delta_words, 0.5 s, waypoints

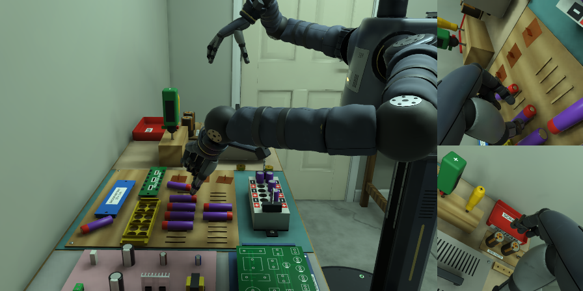R 34 144 1182, 0 100 0, -100 0 6, 96, tips 15 -12 123, 21 106 124, 4 106 125, -13 107 122, -28 104 102. L -55 385 754, -40 92 0, 1 0 -100, 12, tips 15 -28 124, 15 -66 126, 6 -44 74, -10 -40 66, -22 -39 59. Base. Camera 430, 0 35 94, 100 -1 0

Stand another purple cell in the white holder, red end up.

R right 0 L left 1 down 30 cw 1 open 1t500499500i500499500m500500500r500500500l500500500 B500500500
